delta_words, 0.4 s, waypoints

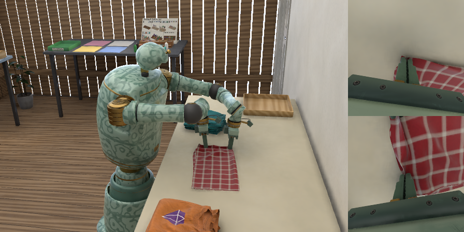R 142 904 1691, 12 98 -14, -6 -13 -99, 2. L 267 905 1671, -11 99 2, -7 1 -100, 2. Base. Camera 919, -1 40 92, 100 3 0

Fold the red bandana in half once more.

R up 14 near 9 tipaway 2 close 2 L right 1 up 13 near 8 tipaway 0 close 2 B500500500
